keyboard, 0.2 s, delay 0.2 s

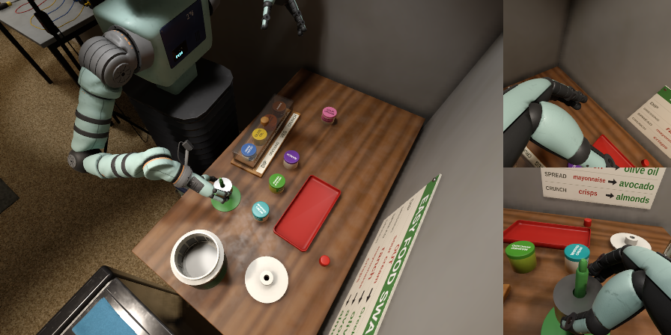R -115 692 350, 49 79 38, 60 1 -80, 46, tips 12 10 104, 18 68 105, 3 69 105. L 60 326 556, 16 51 -85, -88 -32 -36, 81, tips 13 10 103, 18 -89 104, 3 -89 105. Camera 778, -3 86 52, 100 4 0

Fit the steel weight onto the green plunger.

R> f18 x15
